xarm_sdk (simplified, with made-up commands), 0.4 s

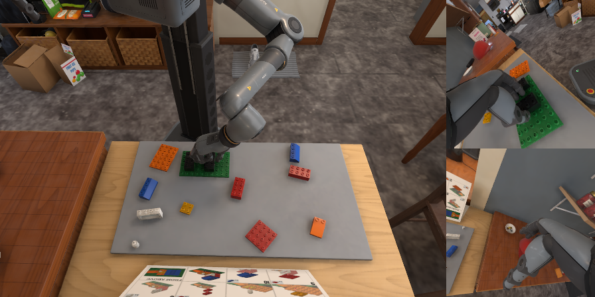R 526 43 476, 0 0 -100, 100 0 0, 96, tips 17 -13 122, 29 106 123, 6 107 125, -18 107 121. L 384 380 52, 2 -3 -100, -39 92 -3, 35, tips 16 -21 123, 26 -73 125, 6 -72 125, -14 -43 57. Base. Camera 768 633 743, -51 -27 -81, -45 89 -2
right.set_servo_cartesian([526.0, 43.1, 475.6, -179.9, 0.0, 90.0])
right.set_gripper_position(850)
right.move_thumb(16.8, -12.7, 121.9)
right.move_index(29.1, 106.0, 123.5)
right.move_middle(5.6, 107.0, 124.6)
right.move_ring(-18.0, 106.8, 121.1)
left.set_servo_cartesian([384.3, 379.6, 52.0, -178.1, 0.7, -157.1])
left.set_gripper_position(313)
left.move_thumb(15.9, -20.8, 123.5)
left.move_index(25.9, -73.0, 124.8)
left.move_middle(5.6, -72.2, 124.7)
left.move_ring(-13.5, -42.7, 57.0)
base.move(0.0, 0.0, 0.0)

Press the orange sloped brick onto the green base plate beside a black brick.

right.set_servo_cartesian([525.8, 42.9, 475.6, -179.9, 0.0, 90.0])
left.set_servo_cartesian([384.5, 379.7, 63.2, -178.1, 0.7, -157.1])
left.set_gripper_position(381)
left.move_thumb(16.9, -16.4, 123.5)
left.move_index(25.7, -76.0, 124.8)
left.move_middle(5.6, -77.0, 124.7)
left.move_ring(-13.2, -40.2, 65.9)
